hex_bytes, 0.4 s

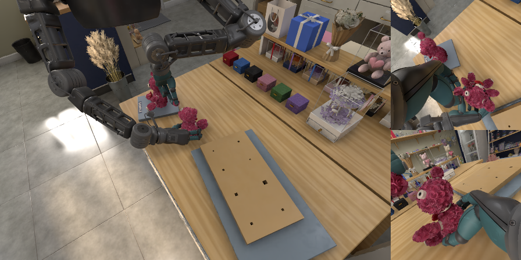R -86 692 565, 37 58 72, 89 0 -46, 74, tips 19 1 124, 25 89 126, 6 92 125, -10 43 55. L -130 551 596, 25 84 -47, 35 -54 -77, 20, tips 15 -29 124, 24 -64 125, 7 -63 125, -10 -43 56. Base. Camera 729, -7 78 63, 100 9 0

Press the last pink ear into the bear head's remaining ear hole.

80080080080080080062D8008008008008008008008008008008008008227F38737E481480EF42800800800800800800800800800800800800800800800
